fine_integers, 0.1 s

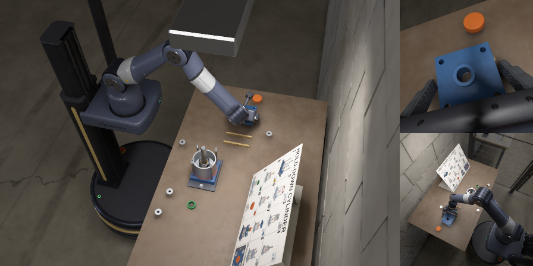R 567 88 33, -1 67 -74, 100 1 -1, 110. Base. Camera 755 -1036 1345, -21 58 -78, 96 27 -5
56653,8820,3280,-17841,-17967,-6808,10968,0,0,0

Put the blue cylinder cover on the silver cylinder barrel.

56607,8822,3302,-17871,-18041,-6831,8368,-1,-2,-1
